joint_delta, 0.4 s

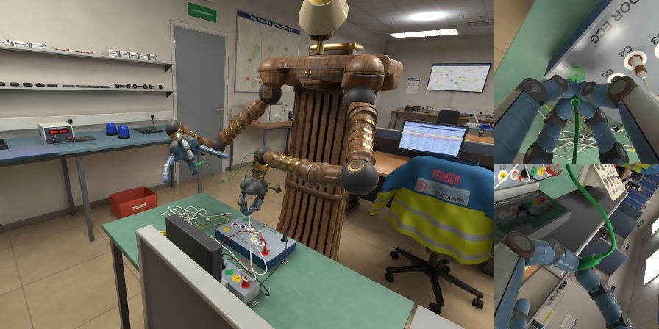R joints 66 41 -72 111 93 -70 -29, 669 -118 335, 24 89 -39, 39 28 88, 4, tips 0 -10 162, 129 0 171, -1 13 163, -115 0 177. L joints 32 64 -113 126 48 -80 6, 429 -50 94, 10 -18 -98, 10 98 -18, 5, tips 0 11 177, 12 0 179, 1 -14 179, -13 0 178. Torso joints 398. Base. Camera 1219 665 661, -70 -65 -30, -69 72 5

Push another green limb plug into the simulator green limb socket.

R500501500500500500501496t501515487i500500500m499476480r500500500 L494498496494497499498495t500478484i465500474m499534475r534497475 B500500500
